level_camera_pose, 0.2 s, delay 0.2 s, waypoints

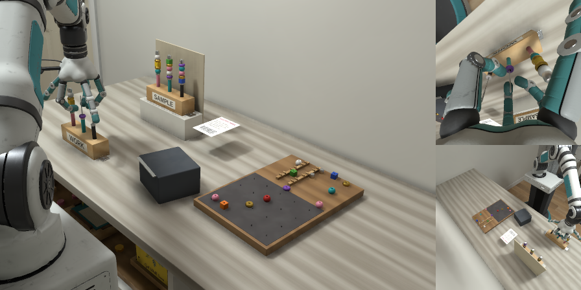R -355 505 1174, 0 100 0, 63 0 77, 22, tips 0 -19 132, 112 -37 129, 12 15 133, -11 15 132, -112 -36 129. Base. Camera 622, 2 46 89, 100 -3 0
R411626544500600500563500577022t500500500i500500500m500500500r500500500l500500500 B500500500

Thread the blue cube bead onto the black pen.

R424611539500600501579499561022i500501500r501500500l500500501
